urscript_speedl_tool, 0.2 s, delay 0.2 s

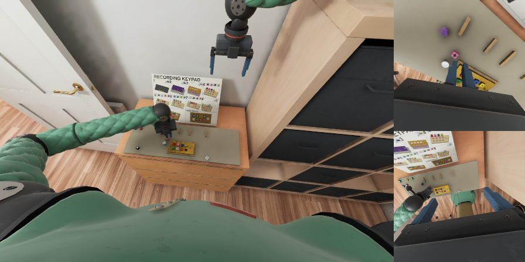R 119 343 495, 0 100 0, 100 0 -10, 110. L -166 733 444, 0 100 -1, 98 0 21, 13. Camera 804, 0 84 54, 100 0 0

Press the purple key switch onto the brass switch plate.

speedl(in_tool([0.000, -0.001, 0.000, 0.00, 0.00, 0.00]), a=5) # right
rq_move(0) # right
speedl(in_tool([0.103, -0.051, 0.008, 0.02, -0.02, -0.36]), a=5) # left
rq_move(226) # left
